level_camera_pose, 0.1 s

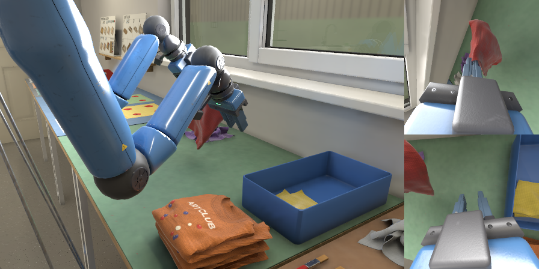R 97 252 853, 38 79 48, 71 7 -70, 30. L 3 168 1035, 60 73 34, -47 66 -58, 2. Base. Camera 1209, 0 32 95, 100 0 0
R524563463538579548571507430030 L501542509560573534453566442002 B500500500

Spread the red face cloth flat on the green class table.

R520566461535577553576509436030 L501537509559572536447569451001
